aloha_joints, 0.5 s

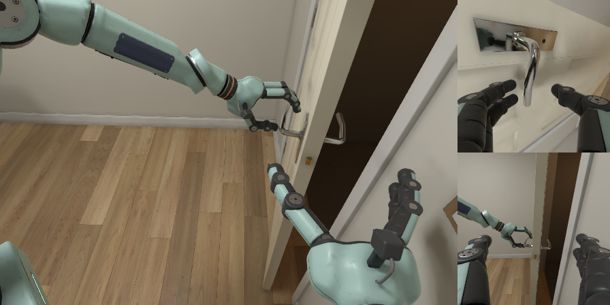R joints 13 12 -5 130 90 67 -85, 622 -192 1195, 76 65 -7, 65 -76 -2, 152, tips 0 -92 177, 15 90 178, -15 90 178. L joints 3 50 7 81 62 13 -108, 872 84 1013, 68 -48 -55, -45 31 -83, 64, tips 0 45 177, 15 -42 178, -15 -42 178. Torso joints 525. Camera 335 -260 1518, 47 49 -73, 73 -68 1
[0.046, 0.864, 0.120, 1.422, 1.082, 0.232, -1.881, 0.42, 0.000, 0.045, 0.177, 0.015, -0.042, 0.178, -0.015, -0.042, 0.178, 0.219, 0.211, -0.093, 2.276, 1.574, 1.163, -1.492, 1.00, 0.000, -0.092, 0.177, 0.015, 0.090, 0.178, -0.015, 0.090, 0.178, 0.525]

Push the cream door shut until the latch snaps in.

[0.039, 0.975, 0.180, 1.337, 1.220, 0.119, -1.965, 0.42, 0.000, 0.044, 0.177, 0.015, -0.042, 0.178, -0.015, -0.042, 0.178, 0.221, 0.212, -0.093, 2.272, 1.570, 1.164, -1.487, 1.00, 0.000, -0.092, 0.177, 0.015, 0.090, 0.178, -0.015, 0.090, 0.178, 0.524]
